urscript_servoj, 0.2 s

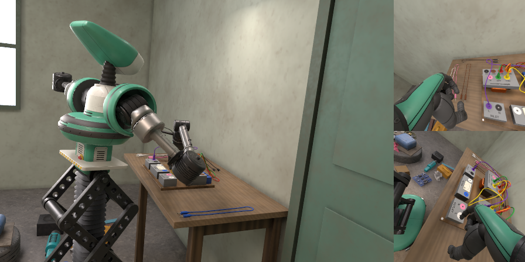R joints 33 47 -43 133 59 -87 1, 322 -93 121, -12 -20 -97, 44 87 -24, 47, tips 15 5 123, 15 89 123, 7 44 74, -10 40 66, -21 39 60. L joints 53 105 -46 126 86 -49 51, 429 355 273, 7 -30 -95, -97 -25 0, 10, tips 17 -29 106, 18 -65 108, 7 -43 74, -10 -40 66, -21 -39 60. Torso joints 308. Base. Camera -547 -1259 545, 64 75 -16, 76 -64 9
servoj([0.5771, 0.8209, -0.7543, 2.3269, 1.0319, -1.5204, 0.0200]) # right
rq_move(131) # right
set_thumb([0.015, 0.005, 0.123]) # right
set_index([0.015, 0.089, 0.123]) # right
set_middle([0.007, 0.044, 0.074]) # right
set_ring([-0.010, 0.040, 0.066]) # right
set_little([-0.021, 0.039, 0.060]) # right
servoj([0.9196, 1.8385, -0.7984, 2.1974, 1.5056, -0.8629, 0.8827]) # left
rq_move(229) # left
set_thumb([0.017, -0.029, 0.106]) # left
set_index([0.018, -0.065, 0.108]) # left
set_middle([0.007, -0.043, 0.074]) # left
set_ring([-0.010, -0.040, 0.066]) # left
set_little([-0.021, -0.039, 0.060]) # left
set_torso([0.308])
set_base([0.000, 0.000, 0.0000])

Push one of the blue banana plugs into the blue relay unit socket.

servoj([0.3735, 1.0593, -0.5390, 2.2568, 1.4012, -1.3624, -0.1536]) # right
rq_move(133) # right
set_thumb([0.015, 0.004, 0.123]) # right
set_index([0.015, 0.088, 0.123]) # right
set_ring([-0.010, 0.041, 0.066]) # right
servoj([0.9194, 1.8375, -0.7972, 2.1969, 1.5052, -0.8656, 0.8829]) # left
set_thumb([0.017, -0.029, 0.107]) # left
set_index([0.017, -0.065, 0.108]) # left
set_middle([0.006, -0.043, 0.074]) # left
set_little([-0.021, -0.039, 0.059]) # left
set_base([0.000, 0.000, 0.0001])
